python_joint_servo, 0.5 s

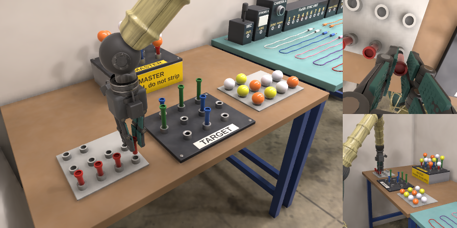R joints 137 -7 36 99 -28 -45 69, 682 134 78, 0 0 -100, -29 -96 0, 17. Torso joints 508. Camera 257 476 514, 54 -63 -56, -78 -63 -4
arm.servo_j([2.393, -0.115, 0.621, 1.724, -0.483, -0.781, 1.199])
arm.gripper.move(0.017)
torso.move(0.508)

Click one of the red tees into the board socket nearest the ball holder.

arm.servo_j([2.494, 0.039, 0.585, 1.849, -0.515, -0.812, 1.137])
arm.gripper.move(0.000)
